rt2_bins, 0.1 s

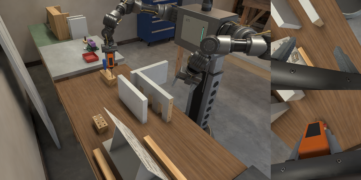R 615 -304 283, 0 -1 -100, 94 -34 0, 42. L 471 292 343, 1 -37 -93, -68 68 -28, 88. Base. Camera 1116 887 937, -41 -69 -59, -86 52 -1

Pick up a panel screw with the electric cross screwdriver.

0 129 131 128 127 127 105 181 128 128 128 128 128 128 51 128 128 128
